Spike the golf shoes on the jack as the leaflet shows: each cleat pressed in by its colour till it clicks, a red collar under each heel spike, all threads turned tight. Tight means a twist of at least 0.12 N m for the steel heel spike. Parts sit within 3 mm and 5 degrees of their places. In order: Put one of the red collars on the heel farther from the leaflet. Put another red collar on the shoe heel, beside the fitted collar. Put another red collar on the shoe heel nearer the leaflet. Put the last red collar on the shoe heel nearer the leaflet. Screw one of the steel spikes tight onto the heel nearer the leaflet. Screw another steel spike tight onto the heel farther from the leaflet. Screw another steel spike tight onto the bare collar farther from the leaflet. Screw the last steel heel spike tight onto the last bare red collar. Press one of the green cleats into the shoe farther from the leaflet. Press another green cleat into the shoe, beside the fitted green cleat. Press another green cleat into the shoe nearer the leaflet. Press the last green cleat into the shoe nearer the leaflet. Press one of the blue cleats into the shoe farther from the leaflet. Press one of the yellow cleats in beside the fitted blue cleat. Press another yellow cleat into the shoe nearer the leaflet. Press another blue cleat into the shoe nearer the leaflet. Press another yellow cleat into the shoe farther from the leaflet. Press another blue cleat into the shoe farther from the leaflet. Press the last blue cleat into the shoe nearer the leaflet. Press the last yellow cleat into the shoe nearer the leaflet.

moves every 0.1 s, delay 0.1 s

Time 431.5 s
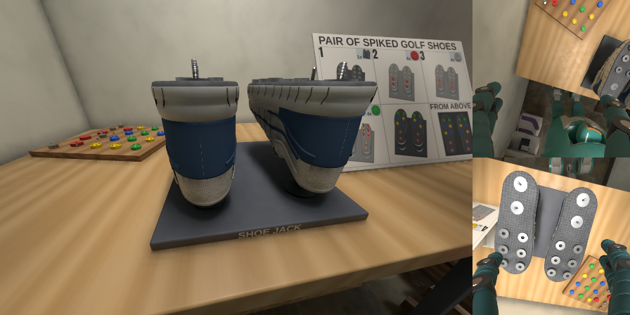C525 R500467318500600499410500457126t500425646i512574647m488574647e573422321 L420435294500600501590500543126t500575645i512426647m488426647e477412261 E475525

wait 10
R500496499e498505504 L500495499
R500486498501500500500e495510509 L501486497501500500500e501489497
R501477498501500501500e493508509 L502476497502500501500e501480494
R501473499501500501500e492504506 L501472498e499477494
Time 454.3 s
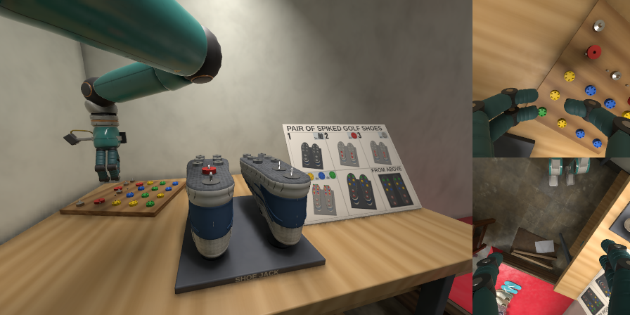C511 R579475257499600500430500572126t500425646i512574647m488574647e607450196 L408536364500600499449500586030t500524630i512477631m488477631e481464338 E546511

L458528519501482500500
L466522515500483500500
L477516512500486501500
L485511508501489501500
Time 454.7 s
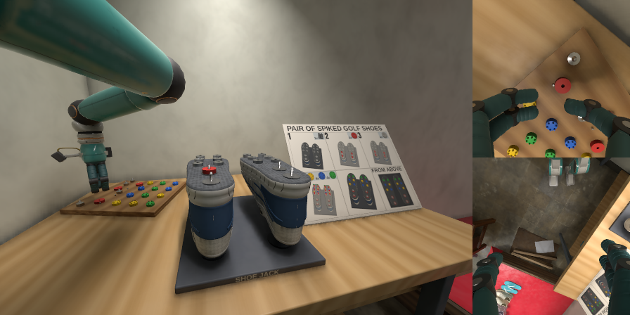C511 R579475257499600500430500572126t500425646i512574647m488574647e607450196 L390547372501600499429501570030t500524630i512477631m488477631e460474344 E546511

L493506504501493500500
hold
hold
hold
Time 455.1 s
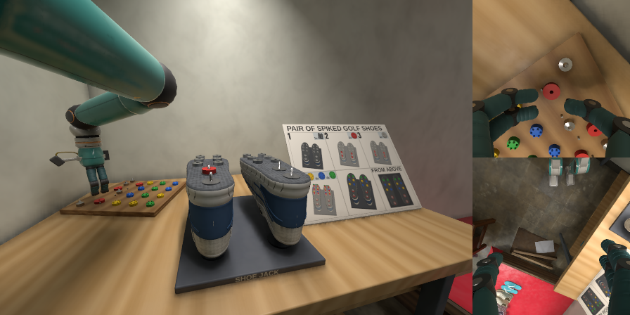C511 R579475257499600500430500572126t500425646i512574647m488574647e607450196 L387549373500600500423500564030t500524630i512477631m488477631e455476345 E546511

L500508500
L500516500
L500517500
L501513500
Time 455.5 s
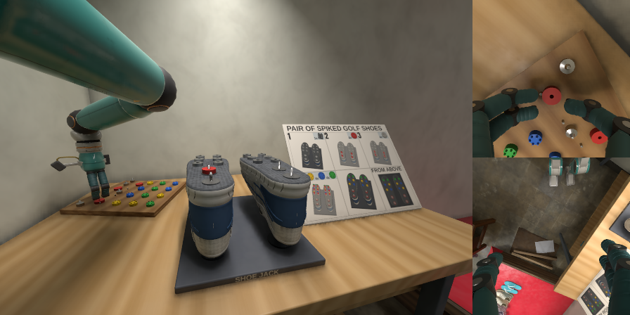C511 R579475257499600500430500572126t500425646i512574647m488574647e607450196 L387554373500600500423500564030t500524630i512477631m488477631e455479345 E546511

L501509499
L500506500
hold
hold
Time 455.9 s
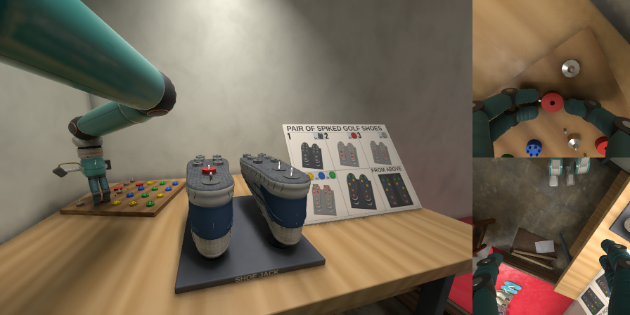C511 R579475257499600500430500572126t500425646i512574647m488574647e607450196 L388557373500600500423500564030t500524630i512477631m488477631e454480345 E546511

hold
Lt500495500i500505500m500505500
hold
Lt500495500i500505500m500505500
Lt500502500i500505500m500505500
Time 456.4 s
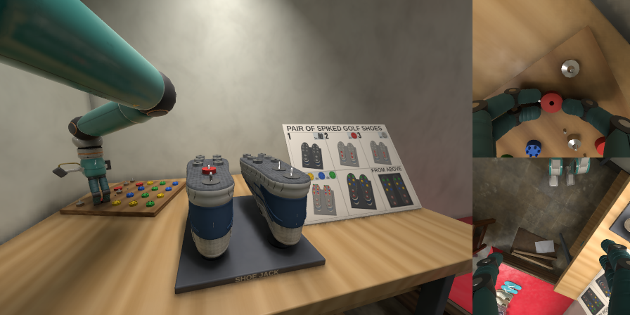C511 R579475257499600500430500572126t500425646i512574647m488574647e607450196 L388557373500600500423500564023t500521630i512481631m488481631e454480345 E546511

Lt500502499i500505500m500505500
Li500505500m500505500
Li500505500m500505500
Li500501500m500505500
Lt500497499i500501499m500501499
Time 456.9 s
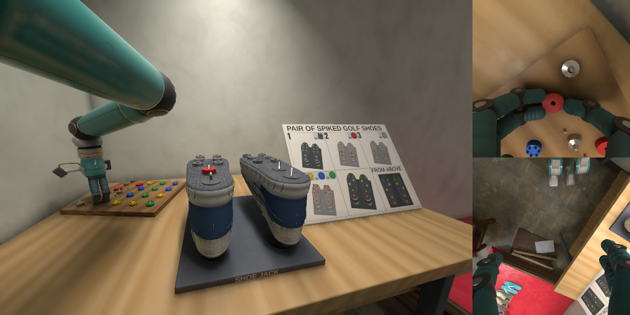C511 R579475257499600500430500572126t500425646i512574647m488574647e607450196 L388557373500600500423500564019t500523630i512486631m488487631e454480345 E546511

Lt500494498i500502498m500501498
hold
Lt500495499i500503499m500503499
L500498500
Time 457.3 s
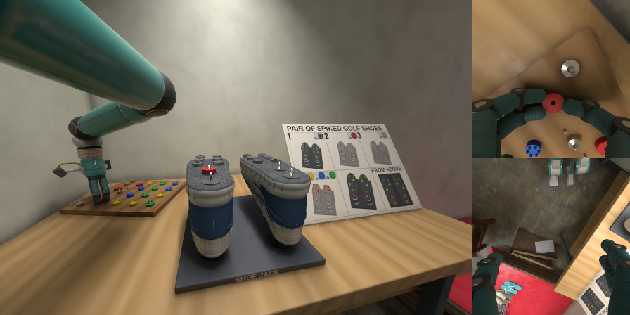C511 R579475257499600500430500572126t500425646i512574647m488574647e607450196 L388557373500600500423500564018t500521629i512486631m488486631e454480345 E546511

L500494500
L501489499
L502484498500501500500i500504498m500504498
L508480495
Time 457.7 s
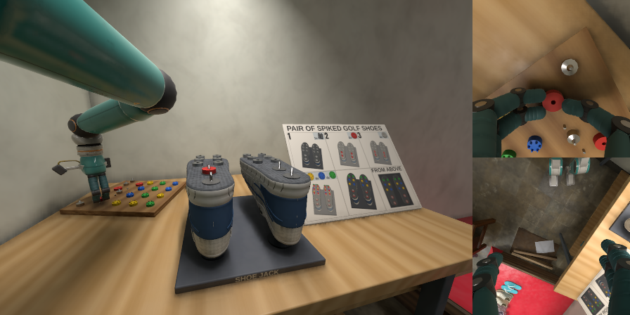C511 R579475257499600500430500572126t500425646i512574647m488574647e607450196 L388554373500600500423500564018t500521630i512486631m488487631e455479345 E546511

L519478490500501500500
L530476484500501500500t500495498
L540474478500501500500i500504498
L545472475499502500500i500505498
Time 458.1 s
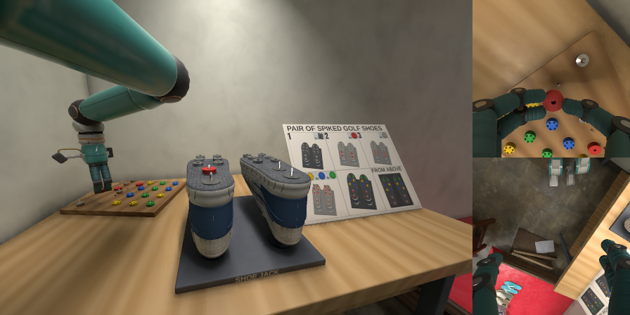C511 R579475257499600500430500572126t500425646i512574647m488574647e607450196 L398544368500600501424500565018t500521630i512486631m488487631e470470342 E546511

L546471474
L546470474499501500500
L546471474500501500500
L547471474
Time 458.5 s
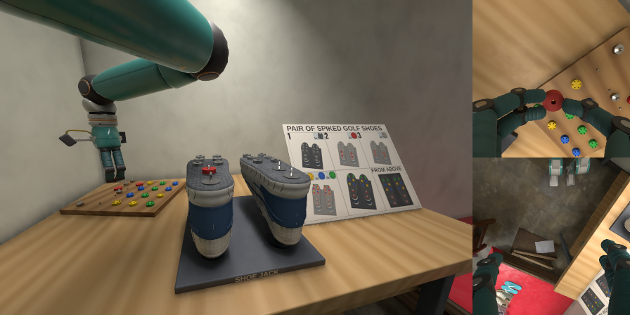C511 R579475257499600500430500572126t500425646i512574647m488574647e607450196 L418531356500600501426499567018t500521630i512486631m488487631e492460332 E546511

L547471474499501500500
L546471474499502500500e540479459
L546471474
L546472474499501499500
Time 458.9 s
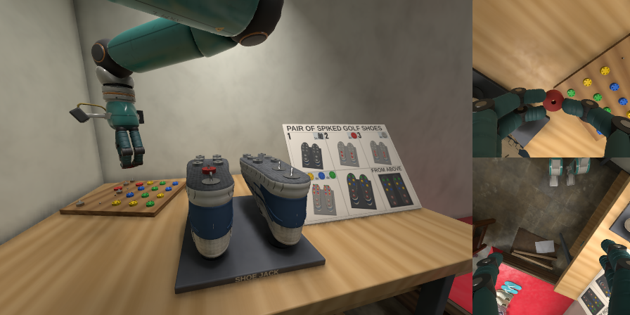C511 R580475257499600500430500572126t500425646i512574647m488574647e607450196 L438518345499600501427499568018t500521630i512486631m488487631e510451313 E546511

L547473474
L549478473499502500500
L551485471
L552492471499501500500e521507433
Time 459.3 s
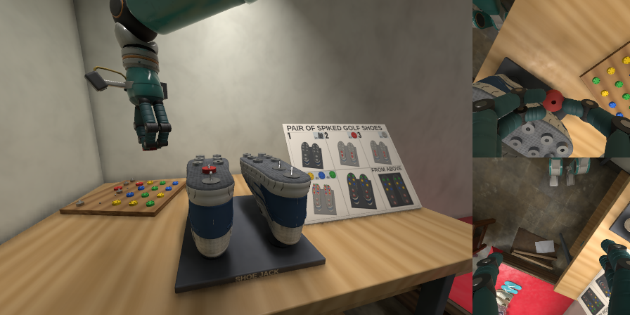C511 R579475257499600500430500572126t500425646i512574647m488574647e607450196 L457508335500600501428499570018t500521630i512486631m488487631e521449294 E546511

L552497471
L546500473499501499500e508511440
L535503479e500494452
L527504486499501499500e492467460
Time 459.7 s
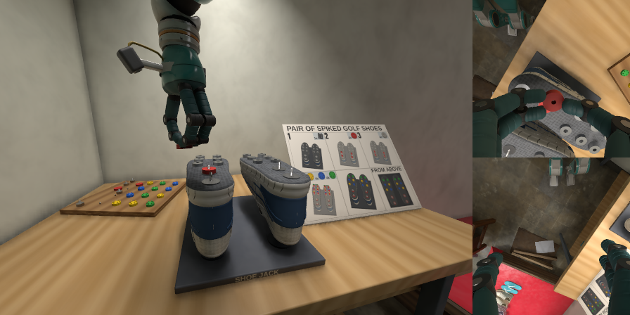C511 R580475257499600500430500572126t500425646i512574647m488574647e607450196 L479506322499600501429499571018t500521630i512486631m488487631e528454265 E546511

L520507490499501500500e489464471
L513508493500501500500e491476482
L506506496e496490491
hold
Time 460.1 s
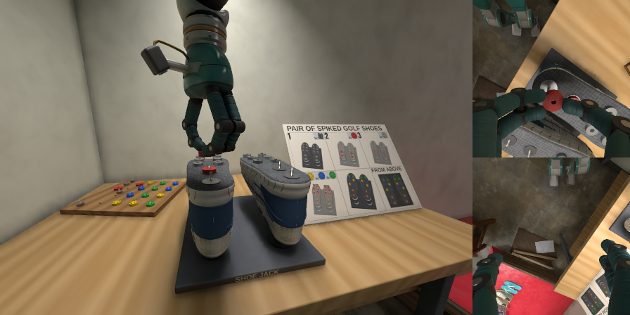C511 R579475257499600500430500572126t500425646i512574647m488574647e607450196 L488509317500600500430500572018t500521630i512486631m488487631e524442251 E546511

hold
hold
L501505500
L503510499e500501500
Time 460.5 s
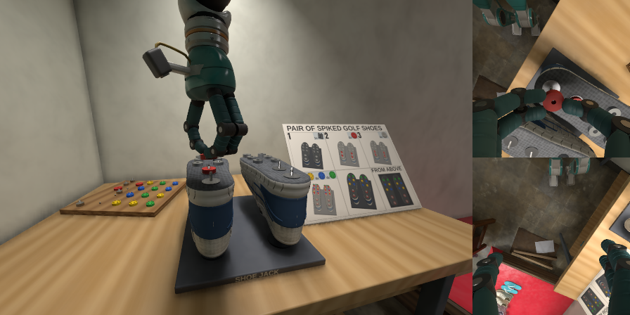C511 R579475257499600500430500572126t500425646i512574647m488574647e607450196 L489509317500600500430500572018t500521630i512486631m488487631e524442251 E546511

L502511499e499500502
L500509500
L500507500
L500507500
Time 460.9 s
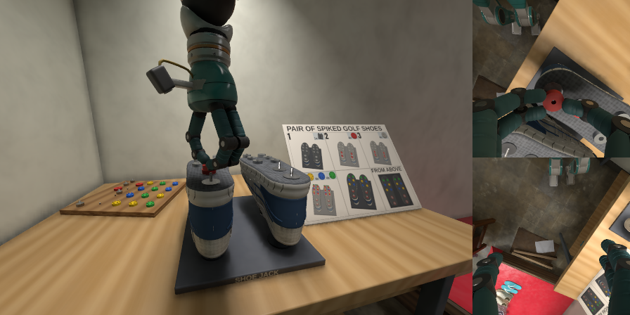C511 R579475257499600500430500572126t500425646i512574647m488574647e607450196 L489514316500600500430500572018t500521630i512486631m488487631e524443251 E546511

L500505500
L500504500
hold
hold
